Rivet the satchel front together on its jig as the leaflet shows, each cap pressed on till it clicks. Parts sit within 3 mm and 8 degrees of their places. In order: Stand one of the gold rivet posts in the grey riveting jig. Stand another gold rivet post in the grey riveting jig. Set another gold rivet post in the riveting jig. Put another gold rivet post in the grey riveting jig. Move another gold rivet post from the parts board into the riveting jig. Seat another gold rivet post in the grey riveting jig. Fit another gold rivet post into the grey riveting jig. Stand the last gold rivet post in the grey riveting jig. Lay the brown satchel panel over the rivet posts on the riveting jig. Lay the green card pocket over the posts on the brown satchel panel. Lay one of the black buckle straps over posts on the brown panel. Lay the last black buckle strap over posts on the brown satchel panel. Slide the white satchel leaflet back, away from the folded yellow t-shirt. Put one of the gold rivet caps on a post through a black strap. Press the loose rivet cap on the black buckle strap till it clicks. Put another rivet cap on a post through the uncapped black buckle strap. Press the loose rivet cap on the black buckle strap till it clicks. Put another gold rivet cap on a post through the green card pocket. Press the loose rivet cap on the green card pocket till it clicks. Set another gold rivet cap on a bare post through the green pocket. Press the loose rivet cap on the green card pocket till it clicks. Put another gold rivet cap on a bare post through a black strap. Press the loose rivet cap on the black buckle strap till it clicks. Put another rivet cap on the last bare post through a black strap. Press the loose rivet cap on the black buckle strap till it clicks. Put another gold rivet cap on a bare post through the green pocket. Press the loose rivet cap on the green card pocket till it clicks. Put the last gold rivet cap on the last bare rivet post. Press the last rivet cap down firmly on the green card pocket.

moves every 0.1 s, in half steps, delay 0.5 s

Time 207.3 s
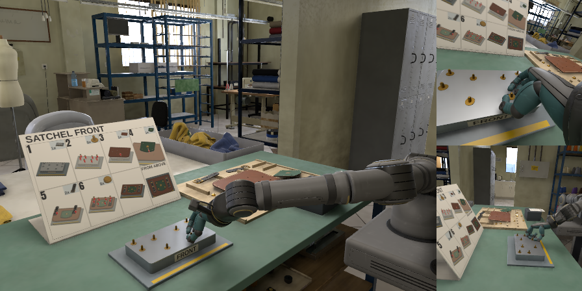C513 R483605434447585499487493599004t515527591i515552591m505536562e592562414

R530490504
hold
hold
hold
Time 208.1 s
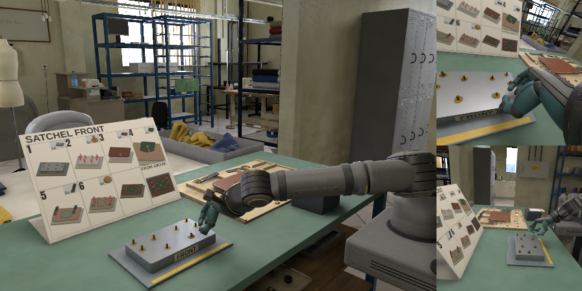C513 R491600435447585499487493599005t515526591i515552591m505536562e600556409

R492494507513464481500
R492494507513464481500
R492494507513464483500
R492494505513464483500
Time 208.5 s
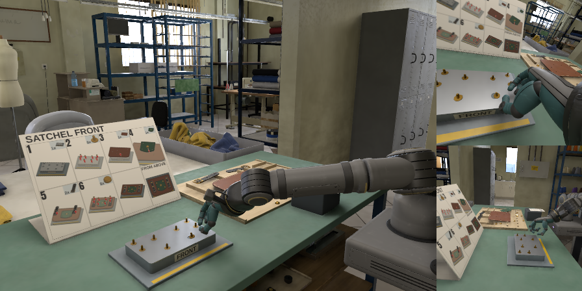C513 R491600435450586498481491598005t515526591i515552591m505536562e600555409

R492492507513462481500
R492492505513462481500
R492492505513464481500
R492494505513464481500
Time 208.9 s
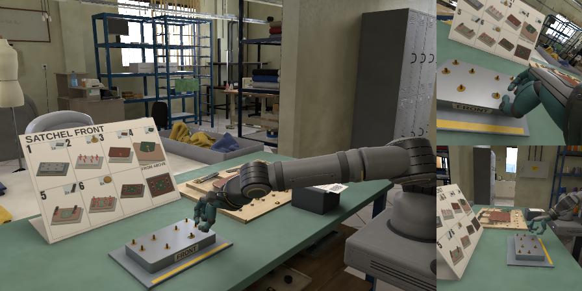C513 R489599435461592495459487590005t515526591i515552591m505536562e599550412

R492494505513464481500
R492494505513464481500
R492494505513464483500
R492496505513464483500
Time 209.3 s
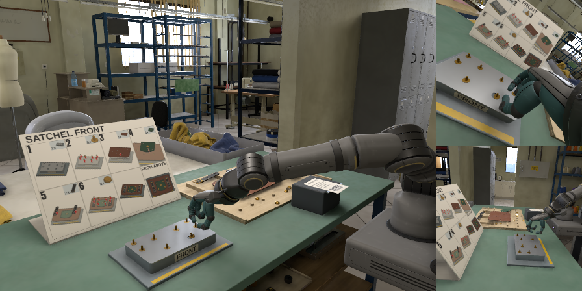C513 R488598436473596495438486577005t515526591i515552591m505536562e597545416

R492494505511470485500
R496496504507478489500
hold
R500498502
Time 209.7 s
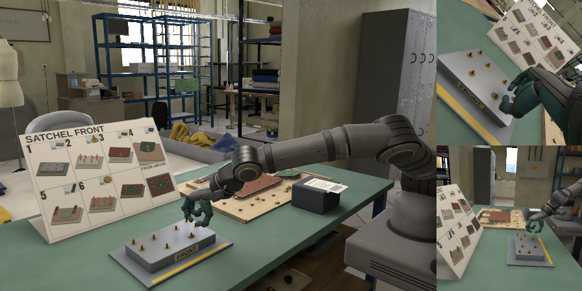C513 R487597437485599499421489560005t515526591i515552591m505536562e595541422

hold
hold
hold
hold
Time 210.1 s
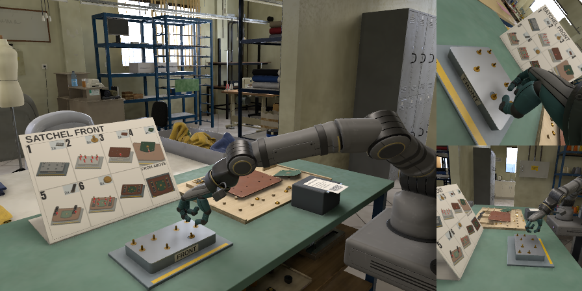C513 R486597437493600503411493544005t515526591i515552591m505536562e592540427

hold
R498512496
R493526492
R491538491
R493540492
R496530496500500500500
R500520500
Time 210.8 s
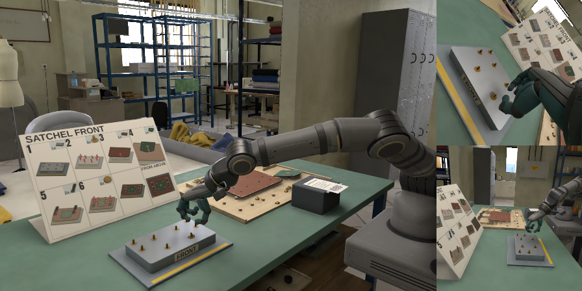C513 R486597437493600503411493544005t515526591i515552591m505536562e592540427

R500508502
hold
hold
Rt500502500i500497500
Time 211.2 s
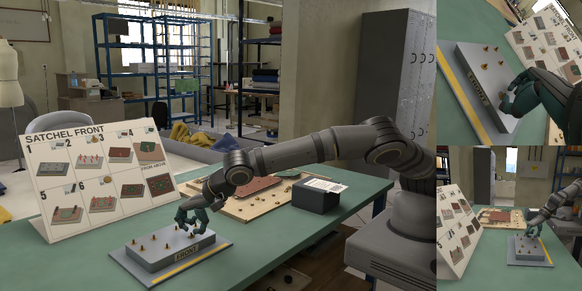C513 R485604435494600503411493544005t515526591i515552591m505536562e590544426

Rt500505500i501495500
Rt500504500
Rt500503500i500495500
Rt500502500i500495500
Rt500502501i500495500
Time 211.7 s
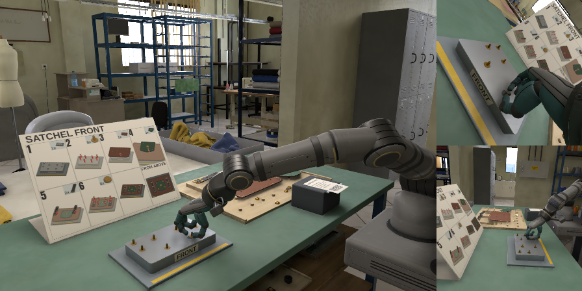C513 R485605435494600503411493544004t515527590i515552591m505536562e589544426

Rt500499499i500499499
Rt500501498i500498498m500500498
Rm500500497
Rt501503499i501497499
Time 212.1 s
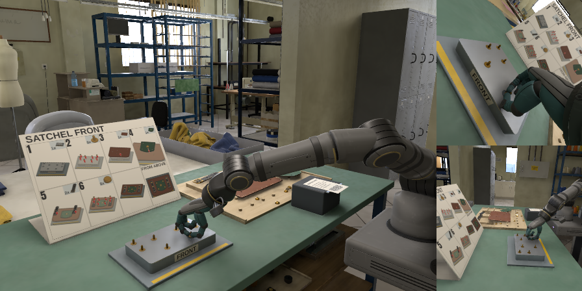C513 R485605435494600503411493544000t515531590i516546592m505536562e589544426

Rm500500497
hold
Rm500500498
hold
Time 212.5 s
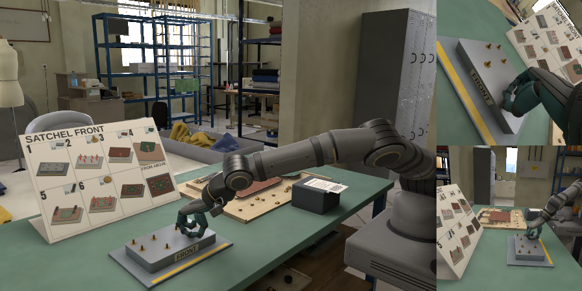C513 R485605435494600503411493544000t514531590i516545591m505536561e589544426

Rm500501498
R500500500
R500500496
R500502494
R500502494
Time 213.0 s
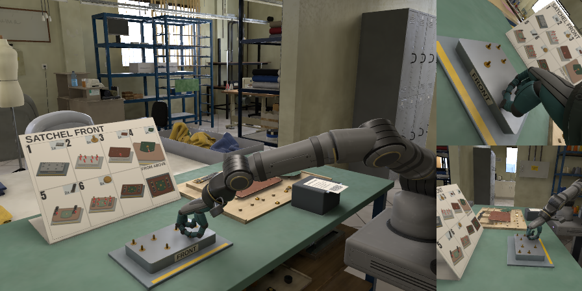C513 R485605435494600503411493544000t515531590i516545592m505537556e589544426

R500502496
R500500498t500501500
Rm500500501
R502498500
Rt500501500
hold
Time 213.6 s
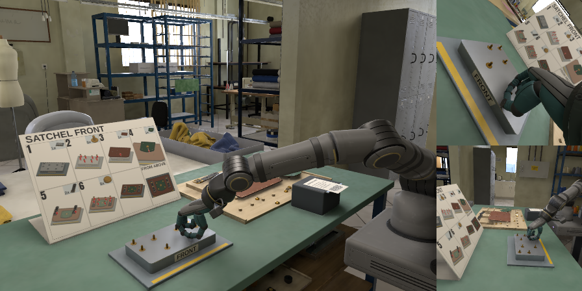C513 R485606434494600503411493544000t515533589i517543591m505537556e589545426

R500498502i500499500
hold
Rt500499500i500501500m500499502
Rt500496501i499506500m500499504
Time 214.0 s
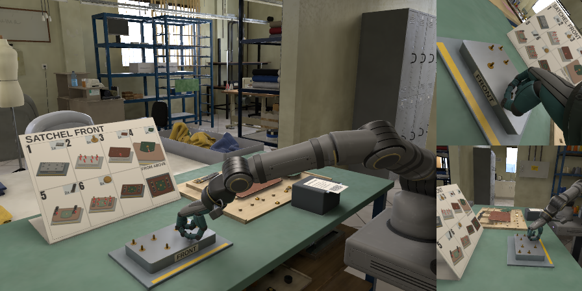C513 R485606433494600503411493544000t515533589i517543591m505537556e589545426

Rt500494501i499509500m500500505
Rm500500504
Rt500496500i499504500
Rt499497500
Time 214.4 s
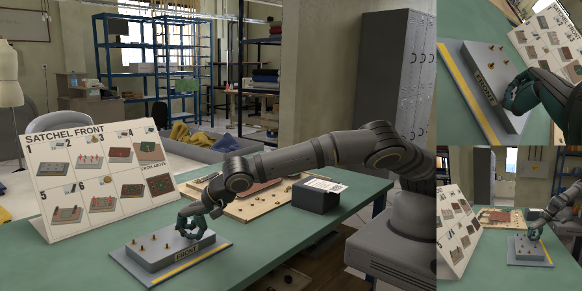C513 R485606433494600503411493544000t515533590i517543591m505537557e589545426

Rt499497500
R500498502t500498501
R500492502
R502482504
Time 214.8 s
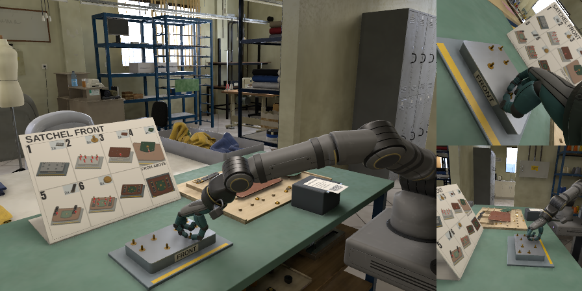C513 R485606433494600503411493544003t515529590i516551591m505536562e589545426

R505466510e508488499
R509458519t500501500
R510460521
R510470521
R505482512
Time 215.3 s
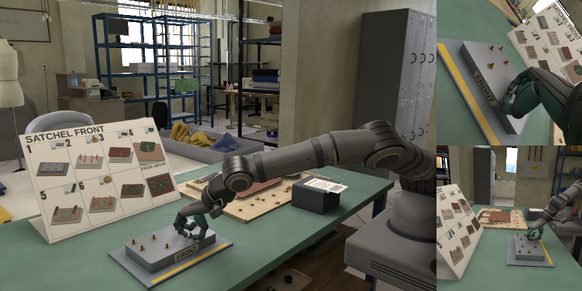C513 R485605433494600503411493544006t515526590i515552591m505536562e589545426

hold
hold
hold
R500498504500490500500
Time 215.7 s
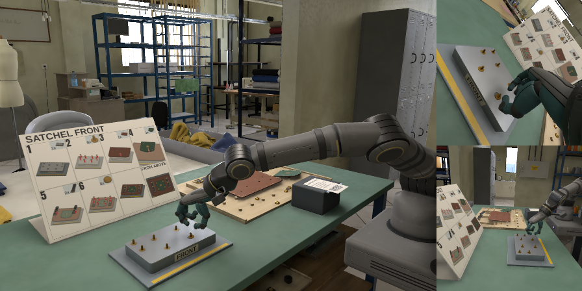C513 R486598436493600503411493544005t515526591i515552591m505536562e591541426

R500498502500480500500
R498500504500468500500
R496500502500462500500
R494500502500456500500
R494498500498456500500
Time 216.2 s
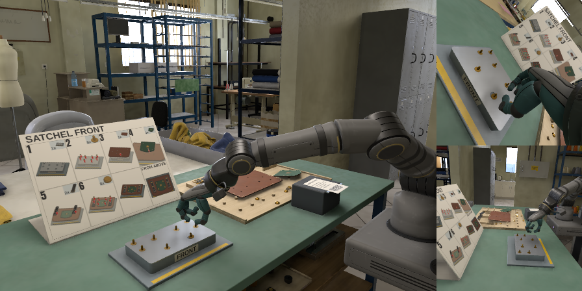C513 R486597437494600503411493544005t515527591i515552591m505536562e592540427

R496498502498454500500
R496498502498456500500
R496496502500454500500
R494498502500456500500
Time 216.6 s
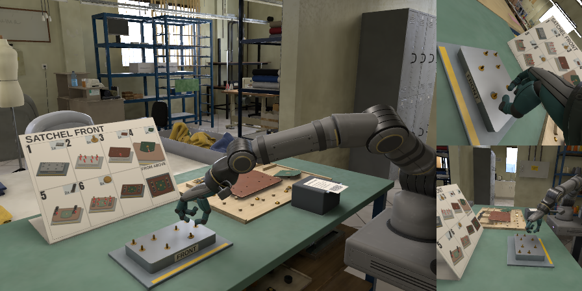C513 R486597437493600503405493529005t515527591i515552591m505536562e592537431

R494498502500454500500
R496498502498456500500
R496498502498454500500
R496498502498454500500
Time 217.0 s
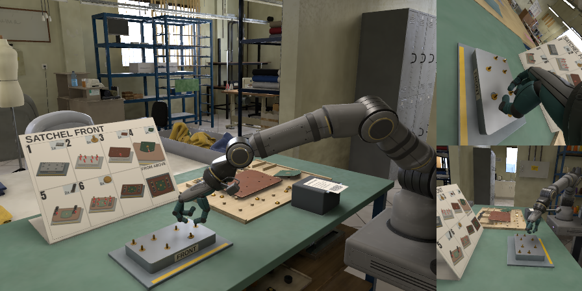C513 R485597437493600500400493502005t515527591i515552591m505536562e590533440

R494498502500454500500
R494500502500458500500
R496498502498466500500
R498498502498474500500
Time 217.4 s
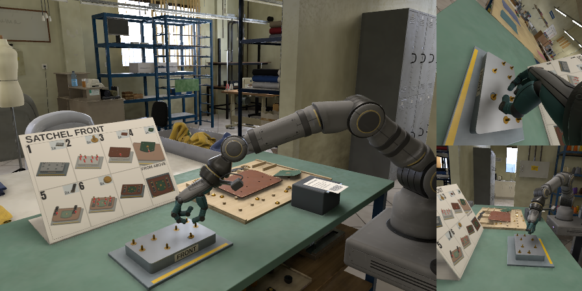C513 R484597437493600499405493471005t515527591i515552591m505536562e587533452

hold
hold
hold
hold
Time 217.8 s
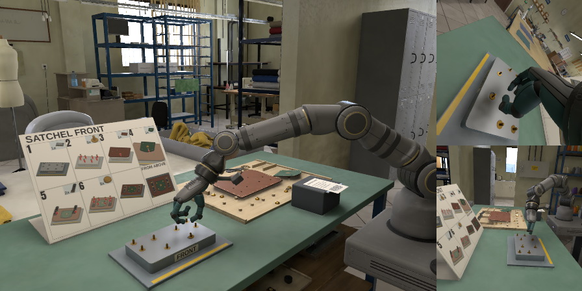C513 R483597437494600497415493449005t515527591i515552591m505536562e583537457

hold
hold
hold
hold
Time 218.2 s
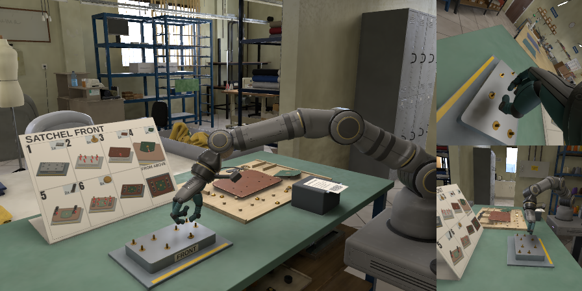C513 R482597437494600496421493439005t515527591i515552591m505536562e581541460

hold
R502500500
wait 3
R508510495
R513524489
R517534487
R513536489
R508530495
R504520500
hold
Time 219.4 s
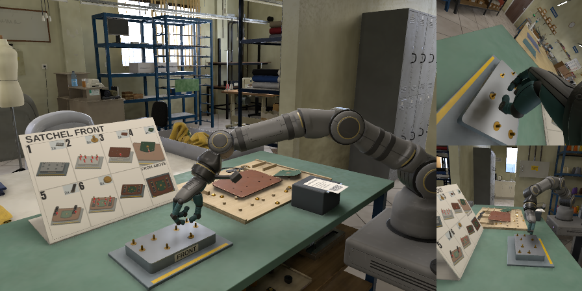C513 R482598436494600496421493439005t515527591i515552591m505536562e582540460

R502502502
hold
hold
Rt500501500i500498500
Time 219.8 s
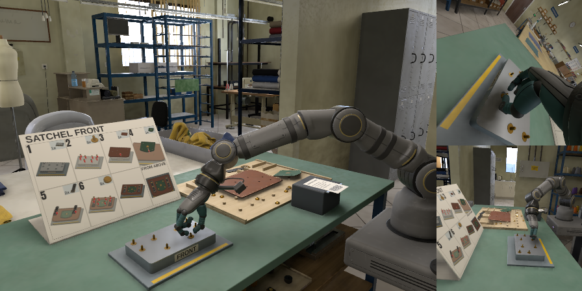C513 R485604434494600496421493439005t515527591i515552591m505536562e582539459

Rt500504500i500496500
Ri501496500
Rt500503500i501495500
Rt500503500i501495500
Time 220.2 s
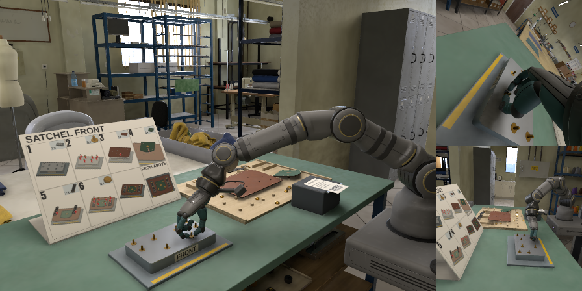C513 R485605434494600496421493439005t515527590i515552591m505536562e582539460

Rt500503500i500495500
Rt500503500i500496500
Rt500500499i500499499
Rt501502498i501497497m500500498
